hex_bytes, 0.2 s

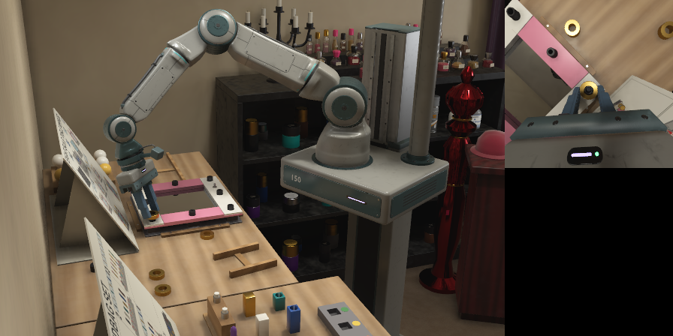R -262 698 1463, 30 95 -12, -36 0 -93, 32. Base. Camera 760, 0 37 93, 100 0 0

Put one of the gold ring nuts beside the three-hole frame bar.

7E9802842800800800FFF800800800
